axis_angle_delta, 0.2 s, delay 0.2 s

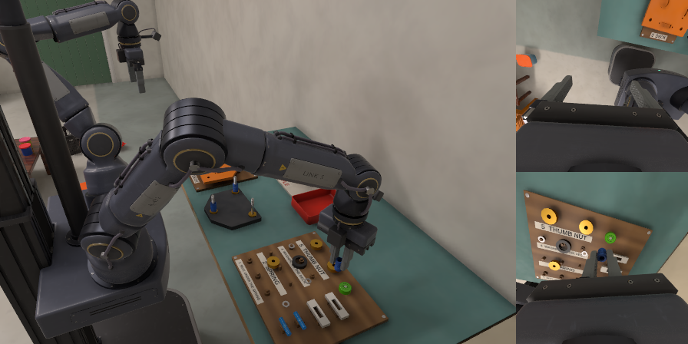R 500 -406 87, 0 0 -100, 36 -93 0, 17. L 203 381 276, 0 0 -100, 10 -100 0, 110. Base. Camera 107 -821 663, 35 77 -54, 91 -40 2

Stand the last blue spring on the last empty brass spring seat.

right position: -2.7 10.5 1.4; rotation: 0.02 0.19 0.98 0.5; gripper: 1.3
left position: 0.0 0.0 0.0; rotation: -0.64 -0.77 -0.07 0.1
